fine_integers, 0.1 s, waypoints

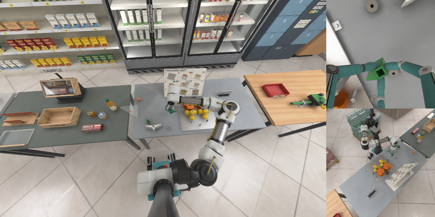R 536 -145 100, -1 0 -100, 81 58 -1, 19, tips 0 -15 199, 11 7 198, -16 10 199. Base. Camera 68 -15 1013, 48 -6 -87, -12 -99 0
53575,-14527,9987,-14283,-27904,56,1874,0,-1483,19861,1144,736,19830,-1594,1013,19869,0,0,0

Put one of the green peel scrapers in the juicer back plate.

57536,-21082,11651,-15400,-27379,-4,439,0,-111,19427,-399,-236,19224,154,-146,19195,0,38,-2
